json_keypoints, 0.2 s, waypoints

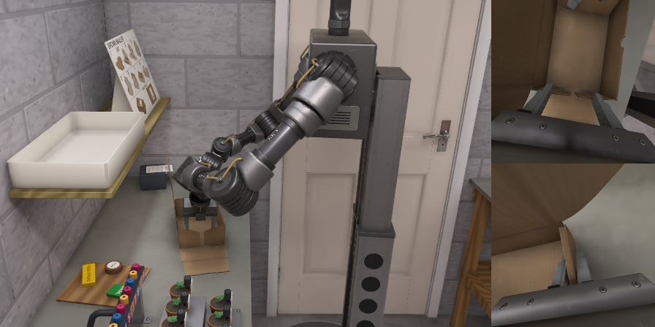R 561 -105 30, 43 14 -89, 31 -95 0, 13. L 464 105 88, 11 -37 -92, -97 -24 -2, 75. Camera 142 1475 871, 11 -92 -37, -99 -13 1
{"right": {"points": [509.7, -122.1, 137.0, 555.9, -89.3, 30.0, 566.2, -120.3, 29.9]}, "left": {"points": [450.7, 148.5, 198.7, 417.4, 93.0, 86.9, 509.9, 116.0, 88.6]}}

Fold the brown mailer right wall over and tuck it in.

{"right": {"points": [511.3, -123.8, 137.6, 558.4, -94.2, 30.4, 566.7, -119.6, 30.4]}, "left": {"points": [453.8, 148.9, 189.6, 417.0, 94.1, 78.4, 510.6, 116.2, 78.2]}}
